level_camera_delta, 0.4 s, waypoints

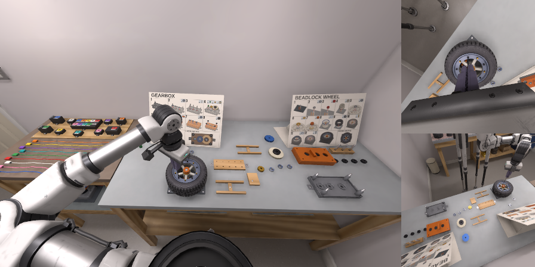R -93 460 325, 0 100 0, -81 0 58, 2. Base. Head 0 42. Camera 627, 0 67 74, 100 0 0

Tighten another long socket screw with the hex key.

R500496500500490500498 B500500500
